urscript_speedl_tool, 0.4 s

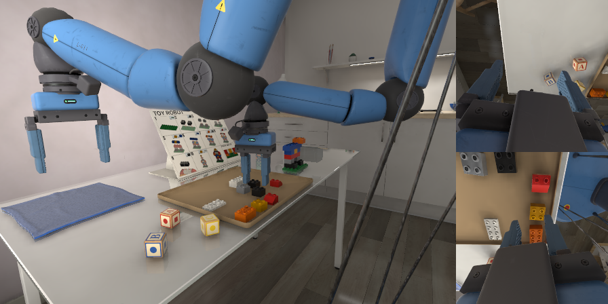R 68 192 625, 1 100 1, 90 0 -44, 41. L -289 94 453, 0 100 0, 71 0 70, 94. Base. Camera 276, 0 19 98, 100 3 0

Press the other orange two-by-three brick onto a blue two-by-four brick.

speedl(in_tool([-0.147, -0.003, 0.066, 0.00, 0.00, 0.40]), a=5) # right
rq_move(143) # right
speedl(in_tool([0.000, 0.000, 0.000, 0.00, 0.00, 0.00]), a=5) # left
rq_move(0) # left
set_base([0.000, 0.000, 0.000])
